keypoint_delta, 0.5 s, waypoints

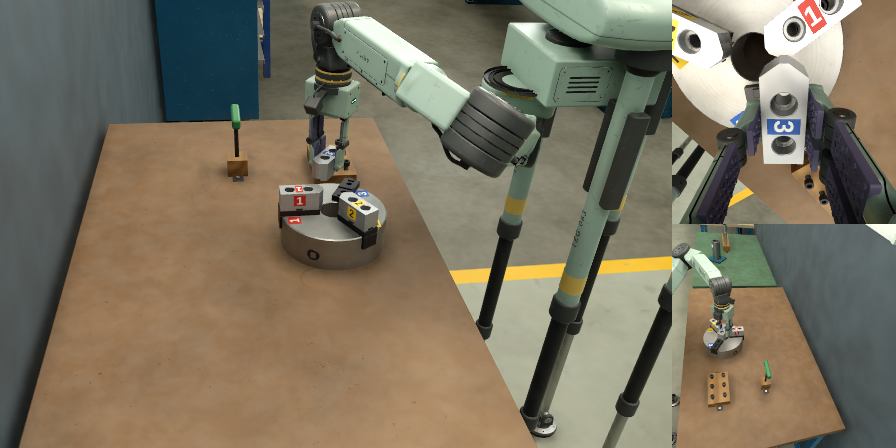R 14 566 1073, -1 100 -1, -89 -1 45, 32. Base. Camera 1544, 3 55 83, 100 -5 0

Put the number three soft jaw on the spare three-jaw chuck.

R536535518496499511510500493 B500500500
